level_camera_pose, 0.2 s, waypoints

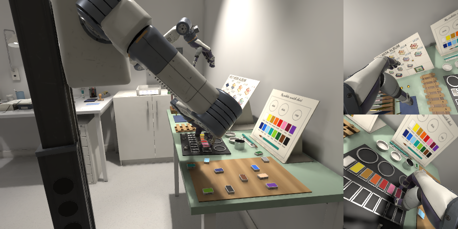R 139 374 802, 0 100 0, 100 0 1, 15, tips 15 26 124, 15 68 125, 6 45 63, -10 42 56, -22 42 51. L 169 50 1106, 0 100 0, -94 0 -34, 96, tips 15 12 123, 21 -106 124, 4 -106 125, -13 -107 122, -28 -104 102. Base. Camera 398, -1 28 96, 100 3 0
R535593451500600500600500501015t500500500i500500500m500500500r500500500l500500500 L542513527500600500406500466096t500500500i500500500m500500500r500500500l500500500 B500500500

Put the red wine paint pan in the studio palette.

R535593451500600500600500501018t500497500i500503500l501499501
